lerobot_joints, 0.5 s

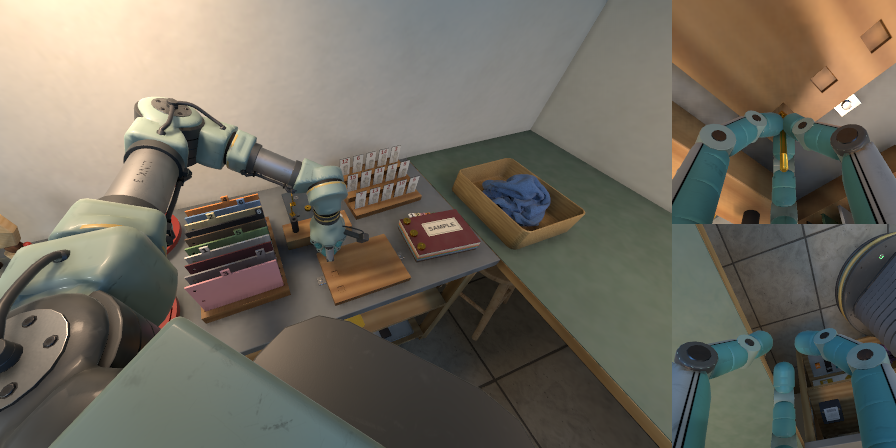R joints 91 25 78 117 40 125 -97, 164 -587 241, 0 0 -100, 0 100 0, 22, tips 0 -19 147, 16 9 146, -16 9 146. L joints 91 46 -117 112 -122 76 -100, 443 241 47, 1 0 -100, -83 -55 -1, 0, tips 0 7 147, 7 -5 146, -7 -4 146. Torso joints 353. Base. Head 28 48. Camera 95 36 625, 59 31 -75, 46 -89 0
{"right_j1.pos": 90.7, "right_j2.pos": 25.1, "right_j3.pos": 77.9, "right_j4.pos": 117.1, "right_j5.pos": 40.2, "right_j6.pos": 124.9, "right_j7.pos": -96.6, "right_grip.pos": 15, "right_thumb_x.pos": 0.0, "right_thumb_y.pos": -19.1, "right_thumb_z.pos": 146.6, "right_index_x.pos": 16.2, "right_index_y.pos": 9.4, "right_index_z.pos": 146.4, "right_middle_x.pos": -16.2, "right_middle_y.pos": 9.4, "right_middle_z.pos": 146.4, "left_j1.pos": 90.7, "left_j2.pos": 46.2, "left_j3.pos": -116.9, "left_j4.pos": 111.6, "left_j5.pos": -122.5, "left_j6.pos": 76.4, "left_j7.pos": -100.0, "left_grip.pos": 0, "left_thumb_x.pos": 0.0, "left_thumb_y.pos": 7.2, "left_thumb_z.pos": 146.6, "left_index_x.pos": 7.4, "left_index_y.pos": -4.7, "left_index_z.pos": 146.1, "left_middle_x.pos": -7.5, "left_middle_y.pos": -4.4, "left_middle_z.pos": 145.9, "t1.pos": 352.6, "forward.pos": 0.0, "left.pos": 0.0, "turn_left.pos": 0.0, "pan.pos": 27.7, "tilt.pos": 48.4}

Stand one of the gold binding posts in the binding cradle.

{"right_j1.pos": 90.6, "right_j2.pos": 25.1, "right_j3.pos": 77.9, "right_j4.pos": 117.1, "right_j5.pos": 40.2, "right_j6.pos": 125.0, "right_j7.pos": -96.6, "right_grip.pos": 16, "right_thumb_x.pos": 0.0, "right_thumb_y.pos": -18.9, "right_thumb_z.pos": 146.2, "right_index_x.pos": 16.4, "right_index_y.pos": 9.6, "right_index_z.pos": 146.5, "right_middle_x.pos": -16.4, "right_middle_y.pos": 9.6, "right_middle_z.pos": 146.5, "left_j1.pos": 87.4, "left_j2.pos": 50.7, "left_j3.pos": -119.0, "left_j4.pos": 122.5, "left_j5.pos": -146.2, "left_j6.pos": 71.9, "left_j7.pos": -87.5, "left_grip.pos": 0, "left_thumb_x.pos": 0.0, "left_thumb_y.pos": 0.7, "left_thumb_z.pos": 143.5, "left_index_x.pos": -0.1, "left_index_y.pos": 0.1, "left_index_z.pos": 141.5, "left_middle_x.pos": 0.2, "left_middle_y.pos": 0.2, "left_middle_z.pos": 141.3, "t1.pos": 352.6, "forward.pos": 0.0, "left.pos": -0.1, "turn_left.pos": 0.0, "pan.pos": 27.6, "tilt.pos": 48.4}
